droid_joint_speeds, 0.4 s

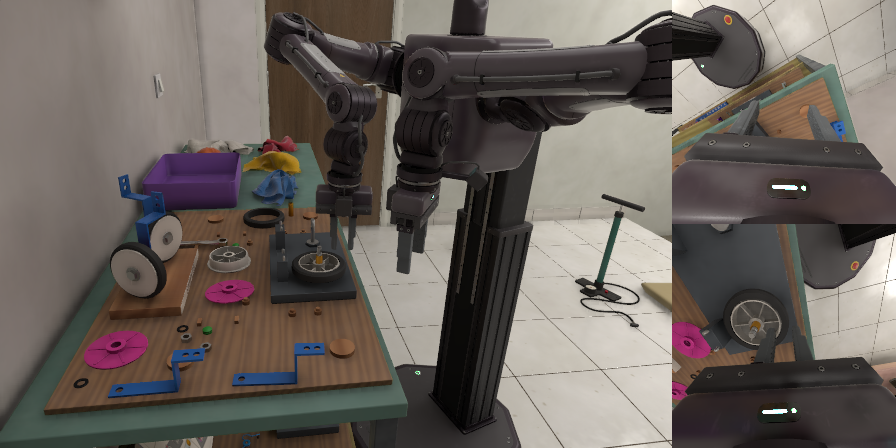R joints 106 4 -110 108 -67 9 130, 353 46 113, 0 1 -100, -89 45 0, 23. L joints 130 69 -124 137 -83 12 104, 335 262 184, 0 0 -100, 78 62 0, 70. Torso joints 765. Base. Camera 745 812 531, -40 -82 -40, -90 43 2

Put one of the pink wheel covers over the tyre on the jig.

[0.14, 0.10, -0.13, -0.38, 0.03, 0.27, -0.47, 0.62, 0.00, 0.00, 0.00, -0.01, 0.00, 0.00, 0.00, 0.36, -0.001, 0.000, 0.000, 0.000]
